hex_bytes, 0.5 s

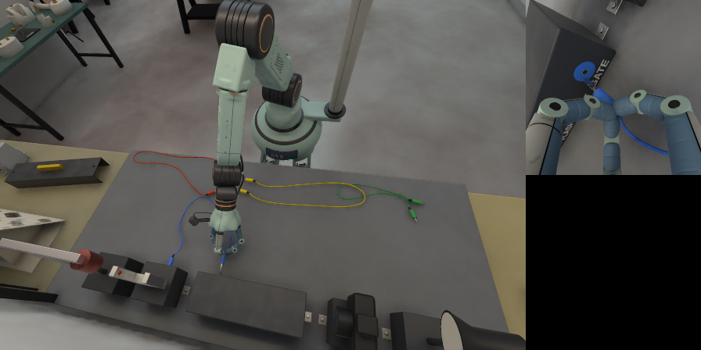R -185 713 181, -14 70 -70, 13 71 69, 0, tips 0 -5 130, 10 2 133, -9 3 134. Base. Camera 753, -8 84 54, 100 9 0

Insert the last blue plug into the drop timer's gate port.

8117AF8467E288F898EC4800800800800800800800800800800800800
